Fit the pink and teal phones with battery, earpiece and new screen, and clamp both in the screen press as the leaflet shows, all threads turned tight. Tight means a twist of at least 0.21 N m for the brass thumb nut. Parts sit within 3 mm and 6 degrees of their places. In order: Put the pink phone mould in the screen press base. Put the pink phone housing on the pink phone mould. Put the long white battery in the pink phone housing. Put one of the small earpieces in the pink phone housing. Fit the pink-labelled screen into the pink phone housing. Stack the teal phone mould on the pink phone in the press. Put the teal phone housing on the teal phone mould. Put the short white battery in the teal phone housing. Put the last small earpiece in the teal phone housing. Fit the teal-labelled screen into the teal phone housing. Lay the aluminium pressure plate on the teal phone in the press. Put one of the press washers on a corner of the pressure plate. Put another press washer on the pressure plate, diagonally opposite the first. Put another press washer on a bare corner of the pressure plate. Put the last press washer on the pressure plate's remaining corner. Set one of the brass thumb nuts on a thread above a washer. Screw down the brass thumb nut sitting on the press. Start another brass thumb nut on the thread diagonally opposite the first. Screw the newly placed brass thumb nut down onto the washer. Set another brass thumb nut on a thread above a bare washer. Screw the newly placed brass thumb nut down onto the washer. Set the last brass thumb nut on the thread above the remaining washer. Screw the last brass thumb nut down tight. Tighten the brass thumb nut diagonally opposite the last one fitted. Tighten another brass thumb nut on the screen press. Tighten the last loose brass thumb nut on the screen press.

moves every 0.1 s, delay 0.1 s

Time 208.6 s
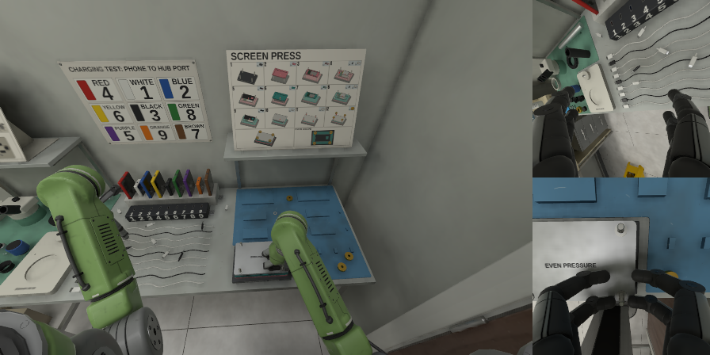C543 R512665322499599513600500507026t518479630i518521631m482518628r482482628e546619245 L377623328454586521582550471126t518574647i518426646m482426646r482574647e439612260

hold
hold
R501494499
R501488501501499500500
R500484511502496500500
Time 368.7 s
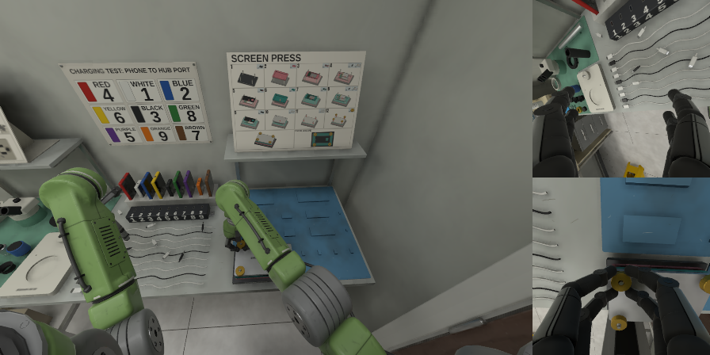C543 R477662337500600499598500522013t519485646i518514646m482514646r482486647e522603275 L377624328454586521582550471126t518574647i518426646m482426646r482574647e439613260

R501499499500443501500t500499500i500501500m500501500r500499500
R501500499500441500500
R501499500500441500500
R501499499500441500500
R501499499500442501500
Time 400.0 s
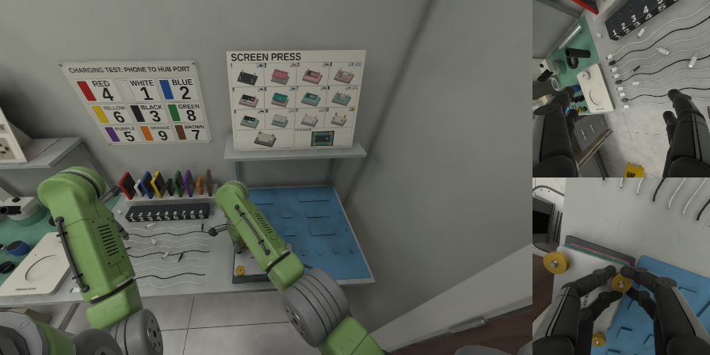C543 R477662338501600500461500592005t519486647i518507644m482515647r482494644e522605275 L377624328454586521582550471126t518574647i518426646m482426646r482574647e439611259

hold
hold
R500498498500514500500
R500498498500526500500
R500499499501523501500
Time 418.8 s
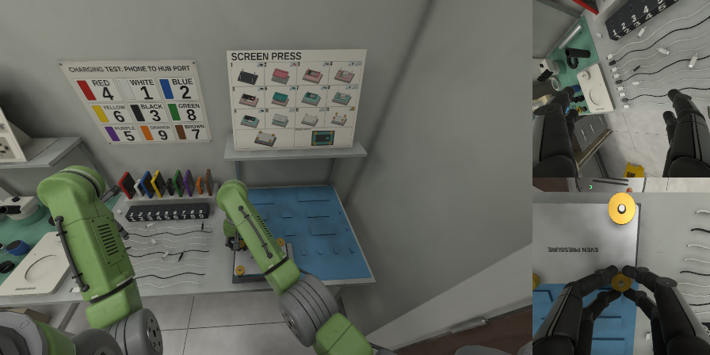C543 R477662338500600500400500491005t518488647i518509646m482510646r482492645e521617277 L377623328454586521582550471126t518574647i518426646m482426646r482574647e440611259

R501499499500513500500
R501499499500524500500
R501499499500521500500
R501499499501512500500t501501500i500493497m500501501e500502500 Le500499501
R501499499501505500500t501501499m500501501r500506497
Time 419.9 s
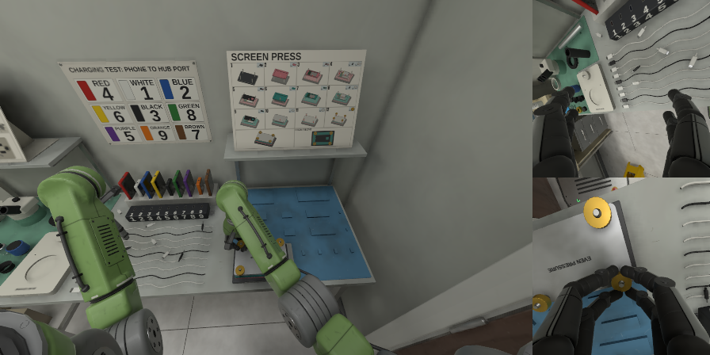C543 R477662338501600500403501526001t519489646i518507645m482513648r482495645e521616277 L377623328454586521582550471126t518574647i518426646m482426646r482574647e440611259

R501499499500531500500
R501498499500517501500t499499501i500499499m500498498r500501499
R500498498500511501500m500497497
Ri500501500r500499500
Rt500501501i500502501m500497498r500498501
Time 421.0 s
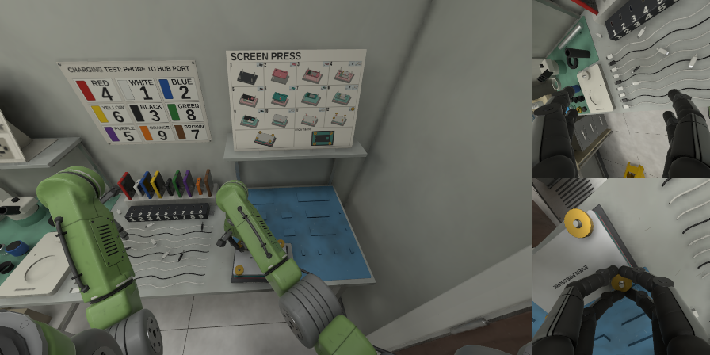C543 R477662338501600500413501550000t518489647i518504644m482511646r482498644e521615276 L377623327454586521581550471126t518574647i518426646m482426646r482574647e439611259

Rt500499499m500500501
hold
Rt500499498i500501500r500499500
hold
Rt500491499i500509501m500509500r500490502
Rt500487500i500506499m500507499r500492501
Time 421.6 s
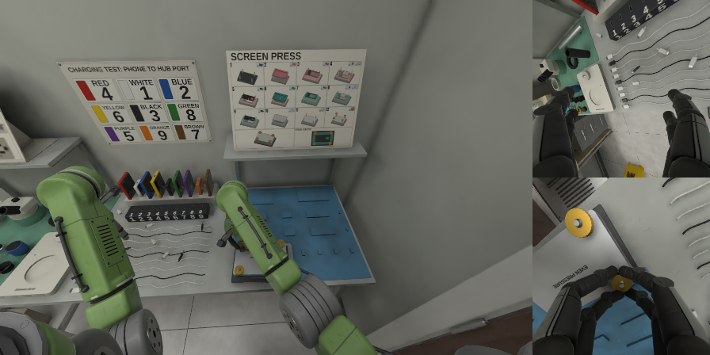C543 R477662338501600500413500550002t518486645i518504644m482513647r482498644e521615276 L377623327454586521581550471126t518574647i518426646m482426646r482574647e439611259

Rt500489501r500492501
Rt500497501i500506499m500505500r500491501
Rt500502501i500508500m500503501r500489503
Rt500504500i500509501r500487504
Ri500511503r500486505
hold
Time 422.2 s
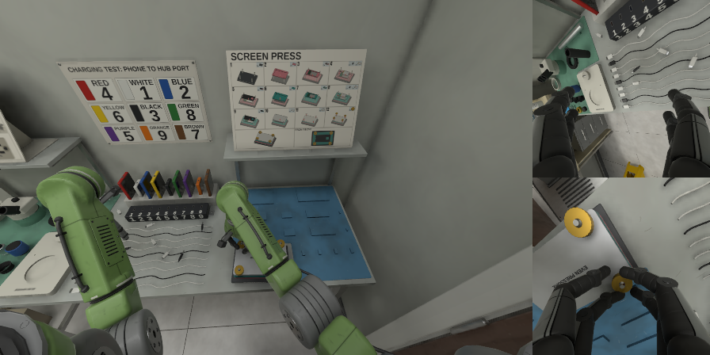C543 R477662337501600500413501550009t518480646i518505642m482521647r482498642e521615275 L377623327454586521581550471126t518574647i518426646m482426646r482574647e439611258

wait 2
R498496498500493501500
R498496498500481501500
R498496498499475501500i500512504m500499500
R500499497499475500500i500513503r500487503
R501500498500483500500i500507501r500488502
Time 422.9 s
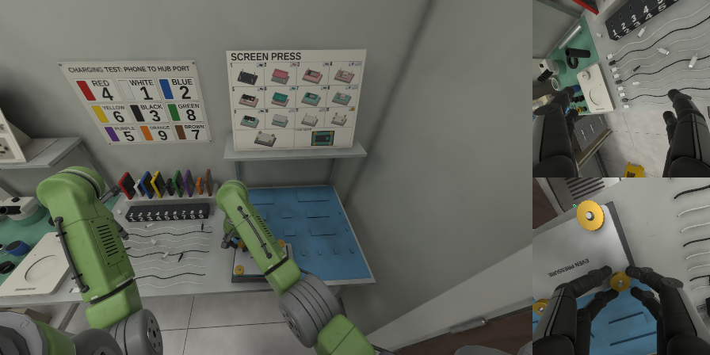C543 R477661338500600500403500523020t518480646i518516645m482521647r482485647e521616277 L377623328454586521582550471126t518574647i518426646m482426646r482574647e440611259

Ri500502500r500489501
Rr500497500
Rt500499500i500499500m500500499r500502499
Rt500497501i500502501m500502500r500502499
Rm500502500r500501499
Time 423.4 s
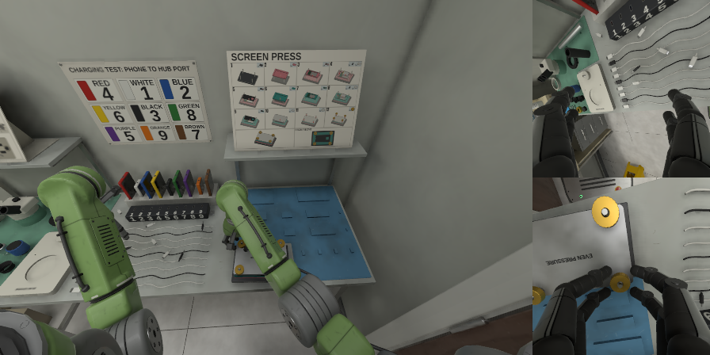C543 R477662338500600500401500514027t518478647i518522646m482521647r482477647e521616277 L377623328454586521582550471126t518574647i518426646m482426646r482574647e440611259

hold
Ri500501500
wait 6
R501494498500499500500t500502499i500498499m500497499r500502499
R502489498500496500500t500507498i500491498m500490497r500509498e499498501
R504486497500489500500t500503500i500498500m500498500r500502500e501498500
R507486496500481500500t500504499i500495499m500494498r500505499e503497498
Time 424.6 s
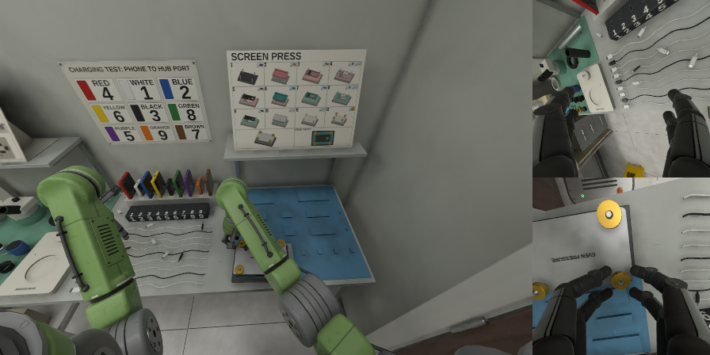C543 R477658337500600500400500506020t518482646i518518646m482516646r482482646e521616277 L377623328454586521582550471126t518574647i518426646m482426646r482574647e440611259

R510488494501472500500t500498501i500502501m500504501r500498501e506494495 Le500500500
R513490493501467500500
R515493491501465500500
R515494491500464500500
R515495490500464500500
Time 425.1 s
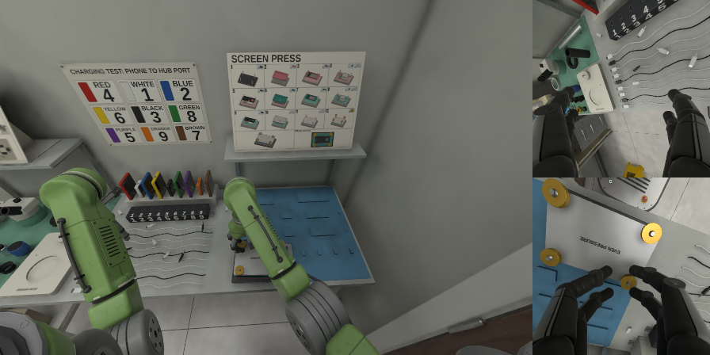C543 R484655334499600502413500450023t518480647i518519646m482520646r482480646e525617273 L377624328454586521582550471126t518574647i518426646m482426646r482574647e439613259

R516496490500465500500
R517497489500465501500
R518497488500465501500
R518498487500465500500
R518498487500464500500
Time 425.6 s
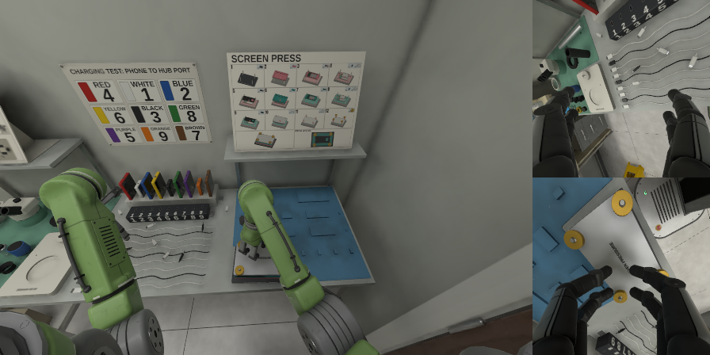C543 R492653328497600502461500408023t518480647i518520647m482520646r482480646e531621267 L377624328454586521582550471126t518574647i518426646m482426646r482574647e439613259

R518499488500464500500
R518499488500465499500
R517500488500465499500
R517500488500464499500
R517501489500464499500
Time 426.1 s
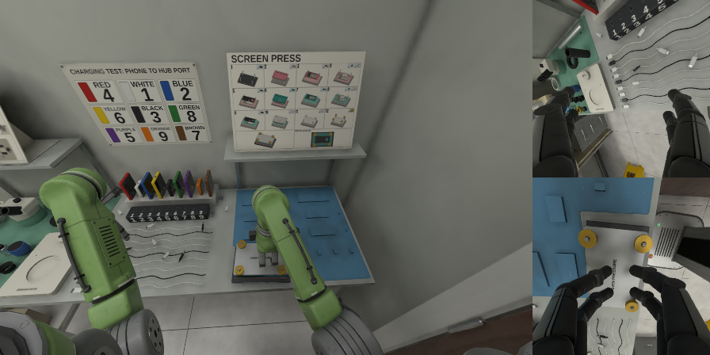C543 R501653322497600500526501403023t518480647i518520647m482520646r482480646e537619260 L377624328454586521582550471126t518574647i518426646m482426646r482574647e439613260

R517501489500465499500
R516501490500465499500
R515501490500464499500
R514501491500464499500
R513502492501465499500
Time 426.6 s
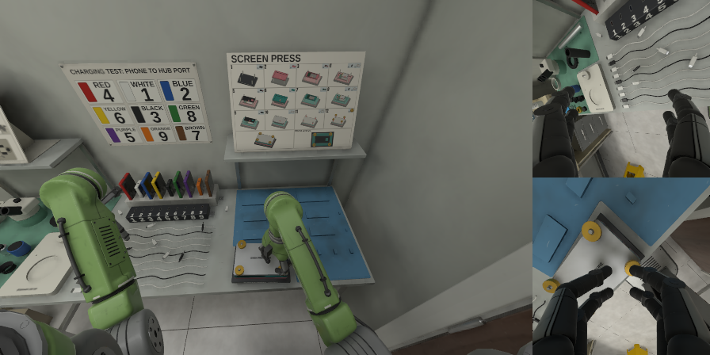C543 R509654318499600499579500439023t518480647i518520647m482520646r482480646e541619254 L377624328454586521582550471126t518574647i518426646m482426646r482574647e439613260

R511504494501469499500
R508507495501475499500
R505508496501485500500
R503507498500493500500
R501505499
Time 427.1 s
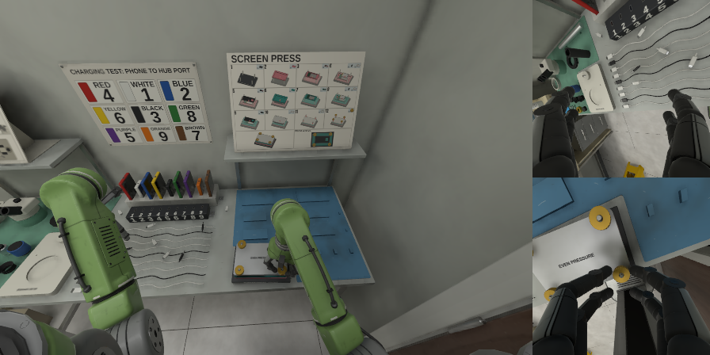C543 R512657316500600500596500472023t518480647i518520647m482520646r482480646e543622251 L377624328454586521582550471126t518574647i518426646m482426646r482574647e439613260

hold
hold
hold
hold
R501503499
R500506499
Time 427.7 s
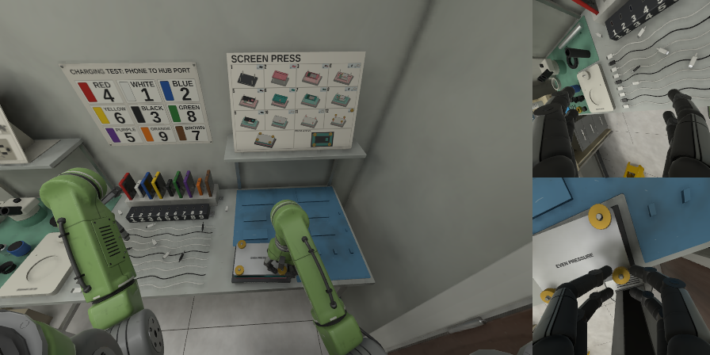C543 R512658316500600500596500473023t518480647i518520647m482520646r482480646e543623251 L377624328454586521581550471126t518574647i518426646m482426646r482574647e439613260

R500508499
R500509499501500500500
R501509499
R501506499
R501503499
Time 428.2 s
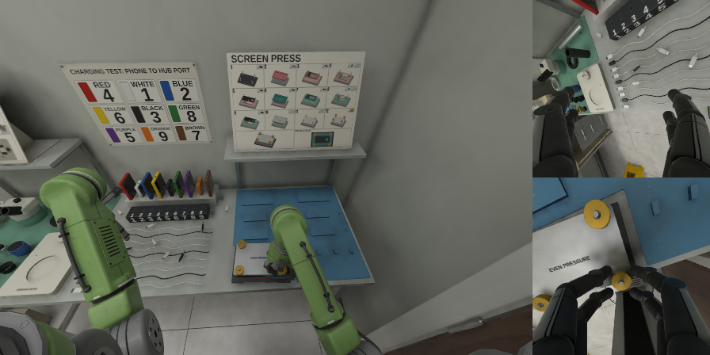C543 R512663316500600500596500472023t518480647i518520647m482520646r482480646e543627250 L377624328454586521582550471126t518574647i518426646m482426646r482574647e439613260

hold
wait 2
Rt500505500i500490498m500495500r500510498
hold
Ri500490498m500495500r500510498
Ri500490497r500509497
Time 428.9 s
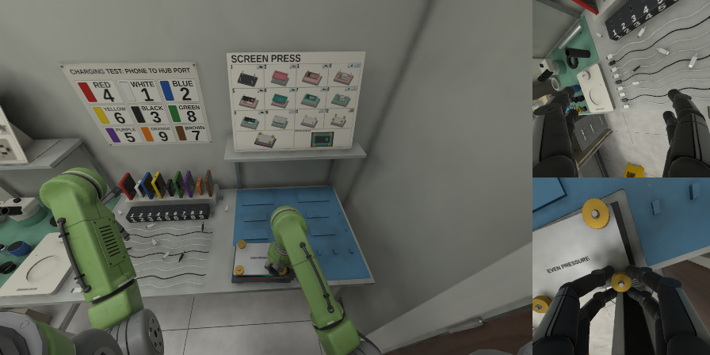C543 R512663316500600500596500472011t518485647i518511645m482516647r482488645e543627250 L377624328454586521581550471126t518574647i518426646m482426646r482574647e439613260

R500500499i500490496r500510497
Ri500489495r500510496
Ri500488495r500511496
Ri500488494r500511495
Rr500512494
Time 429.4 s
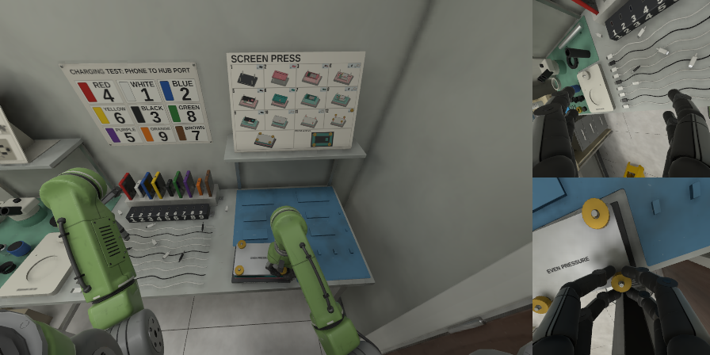C543 R512663316500600500596500472007t518485647i518508644m482515646r482493644e543627250 L377624328454586521581550471126t518574647i518426646m482426646r482574647e439613260

hold
hold
R501499499500516500500
R501499499500533500500
R501499499500541500500
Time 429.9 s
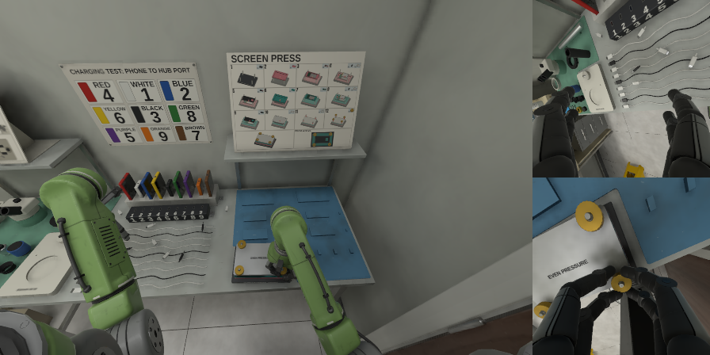C543 R512663316500600500587500451005t518485647i518506643m482515646r482495643e543626250 L377624328454586521582550471126t518574647i518426646m482426646r482574647e439613259

R500498499500541500500
R500498499500541500500i500495498
R500498499500541500500r500505498
R501498498501541500500
R501499498501539500500
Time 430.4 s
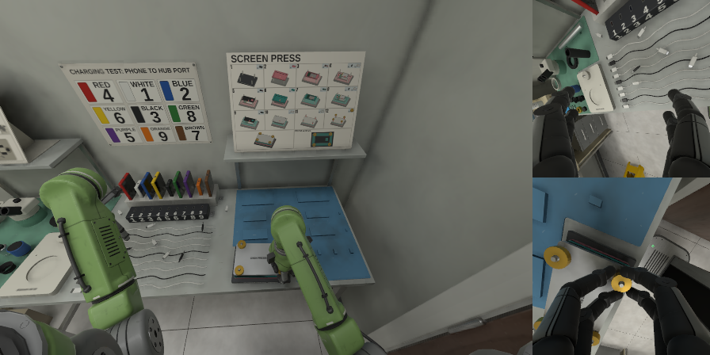C543 R512663316500600500530500405005t518485647i518506643m482515646r482494643e544621248 L377624328454586521581550471126t518574647i518426646m482426646r482574647e439613259

R500499499500528500500e500499501
R500499499500514500500
R500499499500505500500
hold
hold
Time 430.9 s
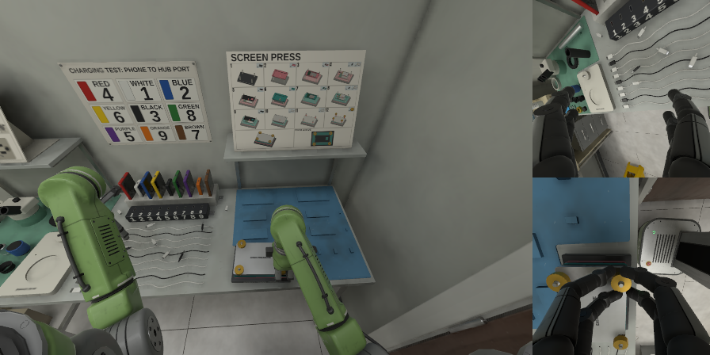C543 R512662316500600500504500400005t518485647i518506643m482515646r482494644e544620248 L377624328454586521581550471126t518574647i518426646m482426646r482574647e439612260

R500499499500520500500
R500499499500538500500e500498500
R500499499500533500500
R500499499500517500500
hold
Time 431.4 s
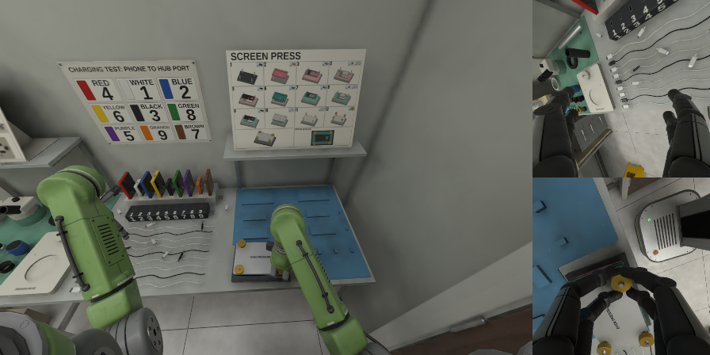C543 R512662316500600500464500407005t518485647i518506643m482515646r482494643e544619248 L377623328454586521581550471126t518574647i518426646m482426646r482574647e439612260

hold
R500499499500521500500e500503501 Le500499500
R500499499500539500500e499504501 Le500498500
R500499499500532500500
R501499499500516500500
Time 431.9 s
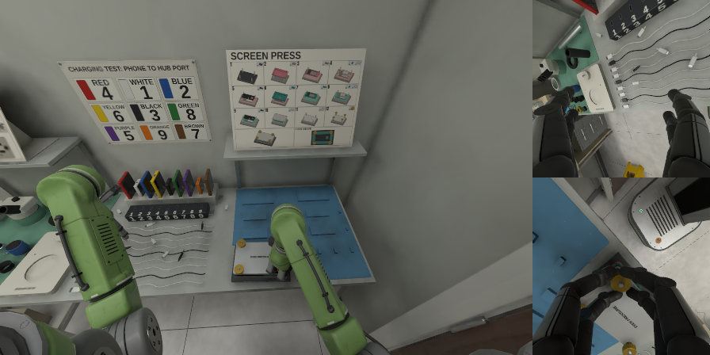C543 R512661316500600500432500427004t518485647i518506643m482515646r482494643e544619249 L377623328454586521581550471126t518574647i518426646m482426646r482574647e439611260

R501499499500506500500
hold
hold
R500499499500521500500e500500500
R500499499500538500500
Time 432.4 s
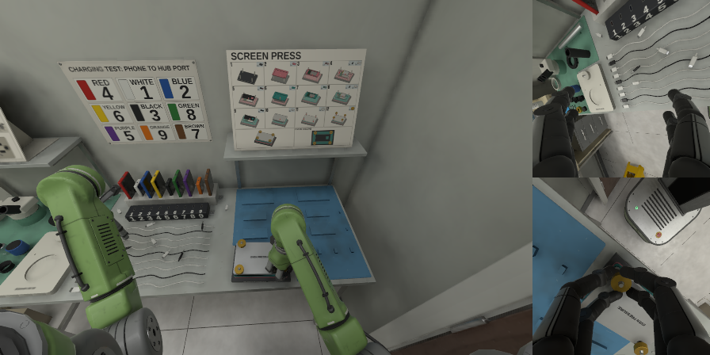C543 R512661316500600500421500439005t518485647i518506643m482515646r482494643e544619249 L377623328454586521581550471126t518574647i518426646m482426646r482574647e439611260

R500499499500532500500e500500500 Le500499500
R501499499500517500500
hold
hold
hold
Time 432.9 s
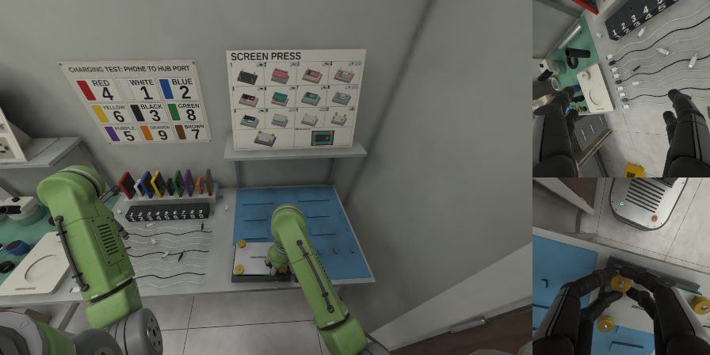C543 R512662316500600499406500465005t518485647i518506643m482515646r482494643e544619249 L377623328454586521582550471126t518574647i518426646m482426646r482574647e439611260

R500499499500521500500e500501501
R500499499500539500500e500501500
R500499499500533500500
R501499499500516500500e500502500 Le500499500
R501499499500506500500
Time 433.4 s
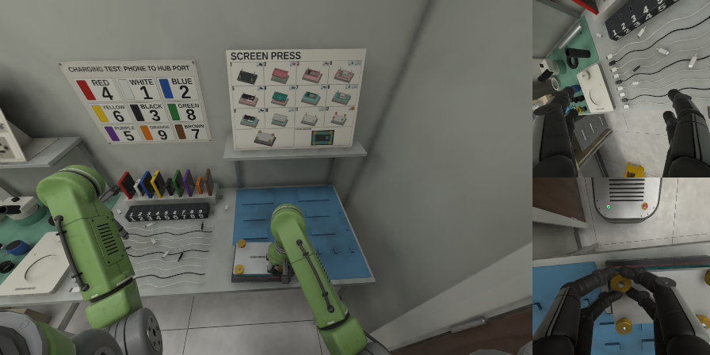C543 R512662316500600499400500505004t518485647i518505643m482515646r482495643e544619249 L377623328454586521581550471126t518574647i518426646m482426646r482574647e439611260

hold
hold
Ri500497499
R500499499500503500500r500503499
R500499499501521500500
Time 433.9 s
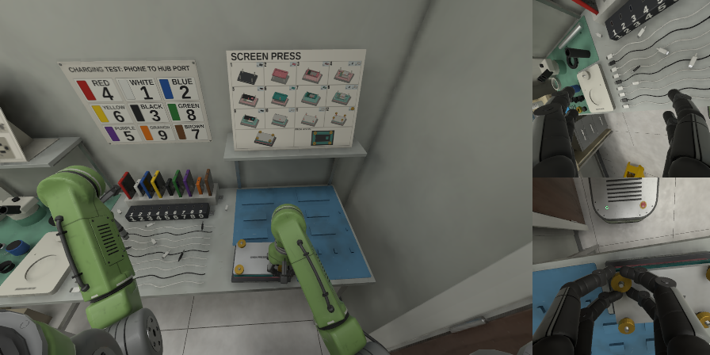C543 R512662316500600499400500508005t518485647i518506644m482515646r482495643e544620249 L377623328454586521581550471126t518574647i518426646m482426646r482574647e439611260

R500499499501537500500e501499499 Le500499500
R501499499500531500500
R500499499500517501500i500499500
Ri500501500r500499500
hold
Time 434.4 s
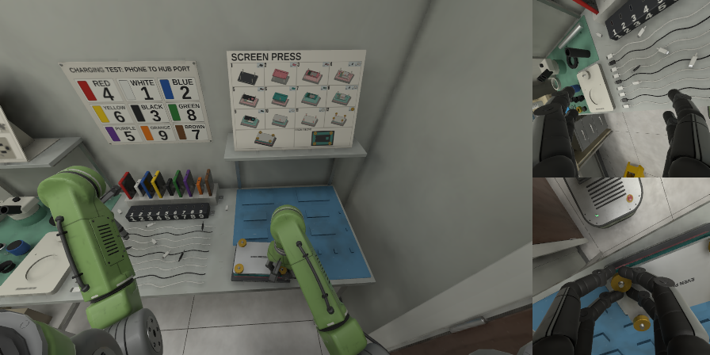C543 R512662315500600500408500540003t518485647i518504643m482515646r482496643e544620249 L377623328454586521582550471126t518574647i518426646m482426646r482574647e439611260

R502499501500509500500
hold
hold
R502498501500520500500e500500501
R502498501500530500500
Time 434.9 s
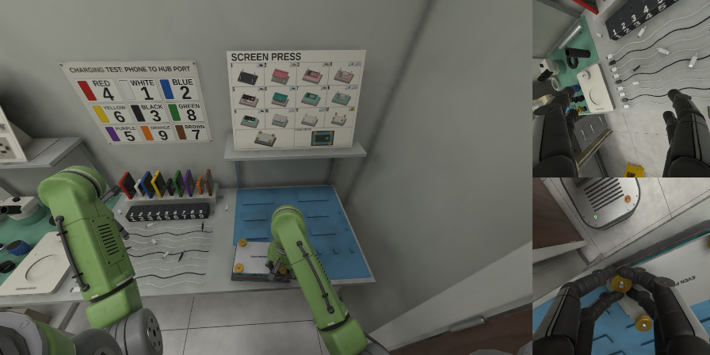C543 R512662315499600499414500550002t518485647i518503642m482515646r482497643e544619249 L377623328454586521582550471126t518574647i518426646m482426646r482574647e439611260

R503498501501526499500i500503501
R503497501502517499500i500504501
Ri500502500
Rm500499501
Ri500503501r500498501
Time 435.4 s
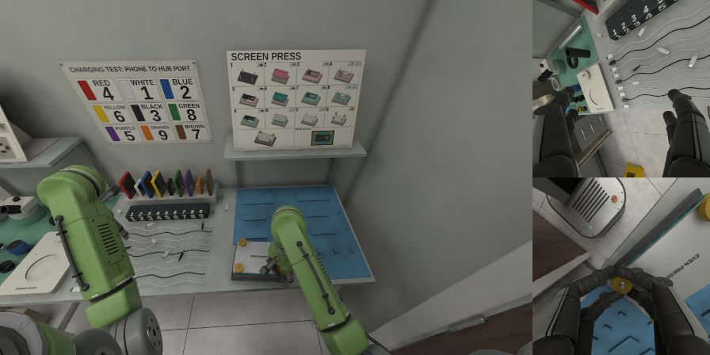C543 R512662315499600500429500570000t518485647i518500642m482515647r482496643e545619248 L377623328454586521582550471126t518574647i518426646m482426646r482574647e439611260

Ri500504501m500499501
hold
R502498502500500500500
R502498502500489500500
R502498502500478500500e498506504 Le500499500
R502498502500472500500m500501499
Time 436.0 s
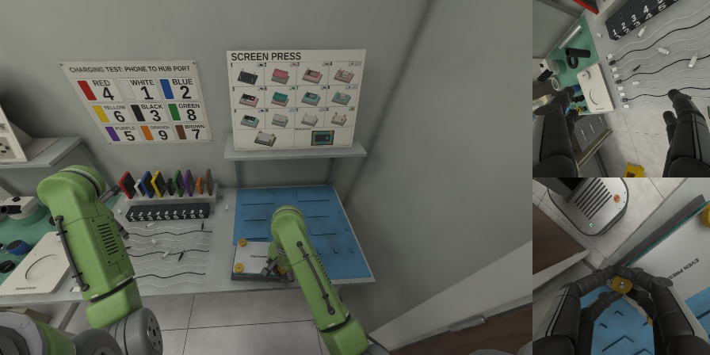C543 R512662315500600500418500558001t518485647i518503643m482514647r482493644e544620249 L377623328454586521582550471126t518574647i518426646m482426646r482574647e439611260

R502498502500472500500i500500499m500502499r500502499
R502499502500481500500i500498499m500503499r500505498
Ri500495497m500502499r499506497
Ri501493497m500501500r498507497
Ri501491496m500499500r498507497
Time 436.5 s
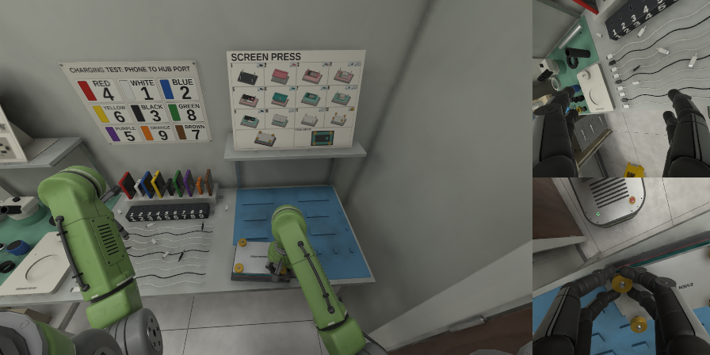C543 R512662315500600499406500534004t518485647i518505643m482516646r482491645e544621249 L377623328454586521582550471126t518574647i518426646m482426646r482574647e439611260

hold
Rt500498500i500497499m500502500r500503498
Rt500494500i500507501m500506501r500495499
Ri500506500r500495499
Rr500495499
Ri500506499r500495499
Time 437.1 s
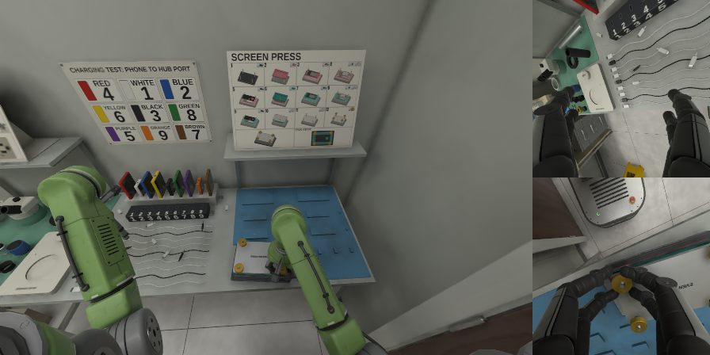C543 R512662315500600499406500534011t518480647i518507643m482520647r482487644e544621249 L377623328454586521582550471126t518574647i518426646m482426646r482574647e439611260

Ri500507500r500493500
R501498502i500509502r500492501
Ri500512504r500494501
Ri500512504r500497501
Ri500512503
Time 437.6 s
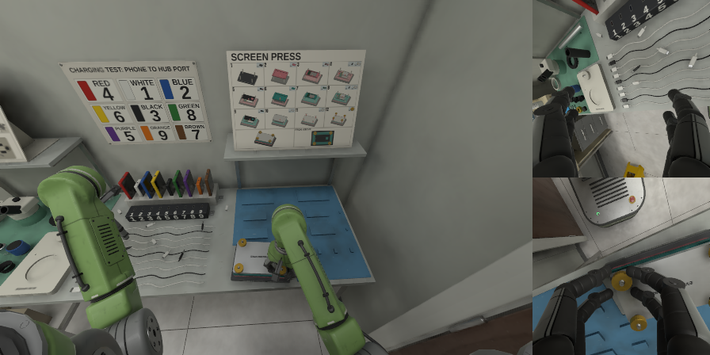C543 R512662316500600499406500534023t518479647i518518644m482521647r482478644e544621249 L377623328454586521582550471126t518574647i518426646m482426646r482574647e439611260

Ri500505502r500500502
Ri500499501
Ri500496500
Rt500501500i500499500m500499500r500499501
R500497499500499500500i500498499m500498499r500500501
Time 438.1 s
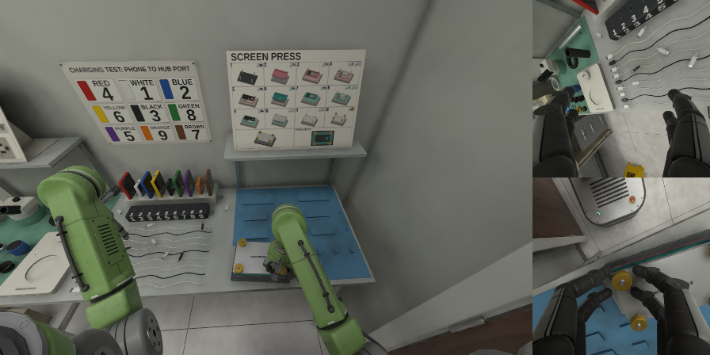C543 R512662316500600499406500534028t518479647i518523647m482521647r482478646e544621249 L377623328454586521582550471126t518574647i518426646m482426646r482574647e439611260

R500492499500497500500t500505499i500493498m500493498r500506499
R498488499500491500500t500501500i500497500m500499500r500503500
R495486500500482500500t500499500
R491487500500473500500
R489490500500466500500
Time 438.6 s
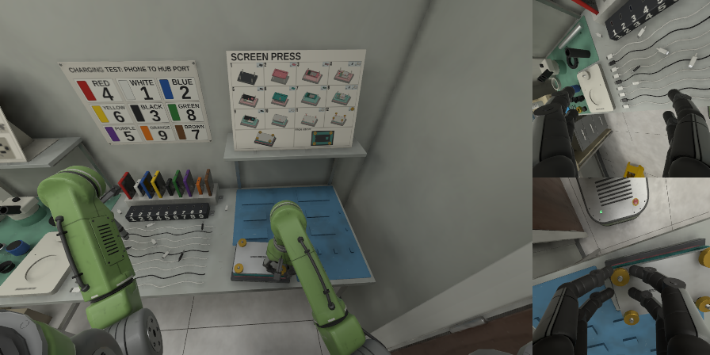C543 R511657316500600499401500515023t518481646i518520647m482519647r482480647e543618251 L377623328454586521581550471126t518574647i518426646m482426646r482574647e439611260

R487493501500463500500
R487494501500462500500
R486494500500462500500
R486495500500462500500
R486496500500462501500
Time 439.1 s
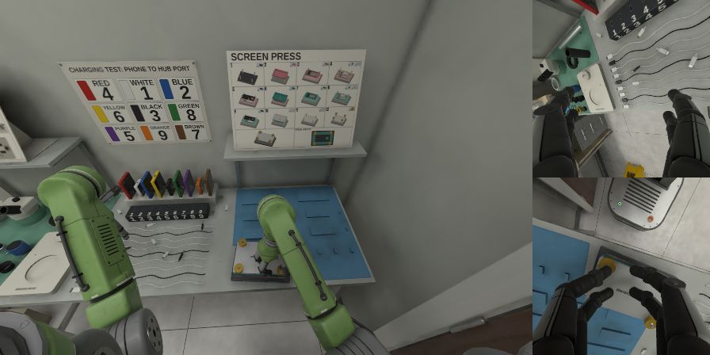C543 R503654316501600499414500449024t518480647i518520647m482519647r482480647e539618255 L377623328454586521581550471126t518574647i518426646m482426646r482574647e439611260

R486495501501462501500
R486496500501462501500
R486497500500462500500
R487497500500463500500
R486497500500462500500
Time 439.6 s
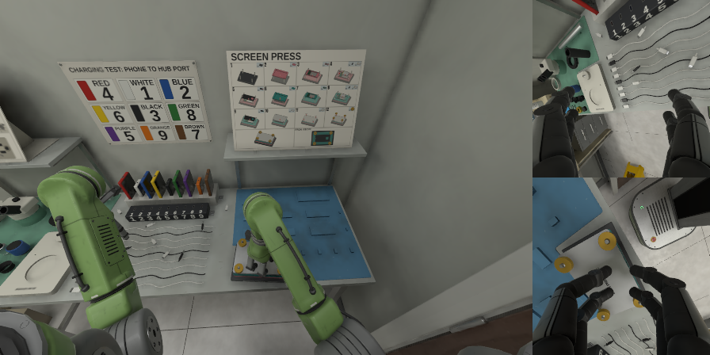C543 R495652317501600500467500406024t518480647i518520647m482519647r482480647e535617258 L377623328454586521581550471126t518574647i518426646m482426646r482574647e439611260

R486498500500462501500
R486498500500462501500
R487498499501462501500
R488499499501462500500
R488500499500462500500
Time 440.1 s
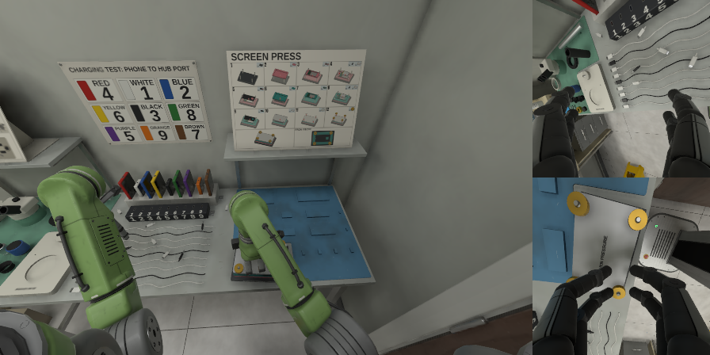C543 R488651317500600500535500406024t518480647i518520647m482519647r482480647e531616261 L377623328454586521582550471126t518574647i518426646m482426646r482574647e439611259

R488500498500462501500
R488500498500462501500
R489501498500462501500
R490502497500462500500
R490502496500462500500
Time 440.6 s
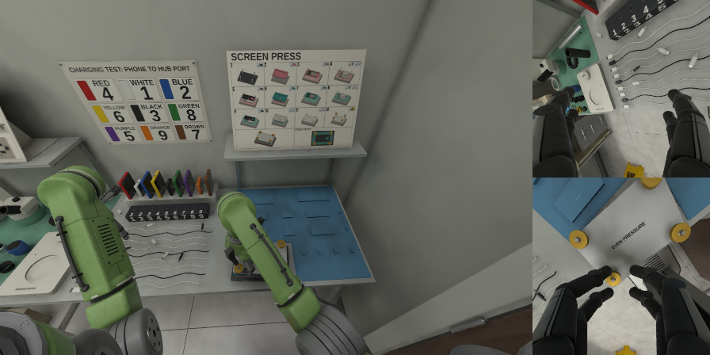C543 R481652317500600499587500451024t518480647i518520647m482519647r482480647e528617263 L377623328454586521582550471126t518574647i518426646m482426646r482574647e439611259

R491503497500465501500
R493507497500470501500
R496508497501479501500
R499508498501489500500
R500506499500495500500
